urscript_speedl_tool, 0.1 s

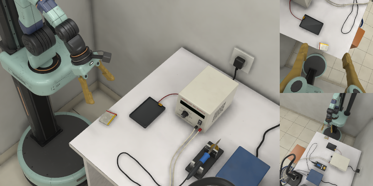R -96 893 722, 39 89 -23, -51 0 -86, 100. Camera 1050, 3 78 62, 100 -4 0

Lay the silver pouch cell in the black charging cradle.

speedl(in_tool([-0.043, 0.003, 0.077, 0.00, 0.00, 0.00]), a=5)
rq_move(0)
